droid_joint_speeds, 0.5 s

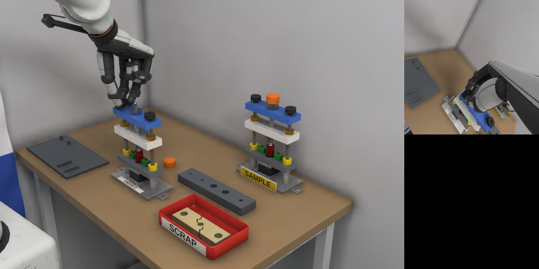R joints -14 -3 127 -1 23 -11, 552 151 218, -1 0 -100, 96 28 -1, 13, tips 20 50 176, 34 86 177, 8 84 177, -14 61 79, -31 59 72. Torso joints 531. Base. Camera -166 -754 651, 67 61 -42, 66 -75 -1

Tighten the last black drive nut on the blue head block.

[-0.23, 0.02, -0.02, -1.26, 0.27, 1.72, 1.00, 0.003, 0.000, -0.001, -0.001, -0.002, -0.001, 0.000, 0.000, 0.000, 0.000, 0.000, 0.000, 0.000, 0.000, 0.000, 0.000, 0.000, 0.000, 0.000]
